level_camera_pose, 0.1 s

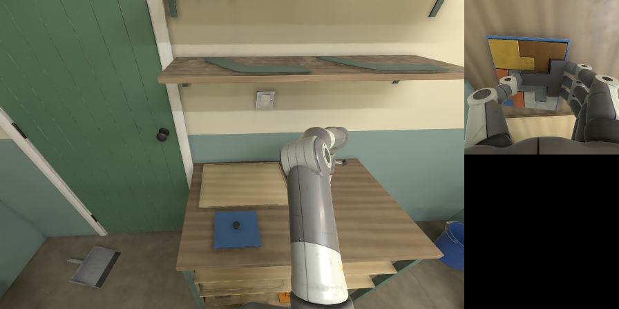R 429 692 650, 2 100 7, -19 8 -98, 77, tips 0 -51 176, 30 49 178, 0 50 178, -30 50 178. Base. Camera 735, 0 63 78, 100 0 0
R607673413502600507481508402077t500500500i500500500m500500500r500500500 B500500500

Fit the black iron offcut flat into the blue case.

R607673412502600507481508402064t500499500i500501500m500501500r500501500
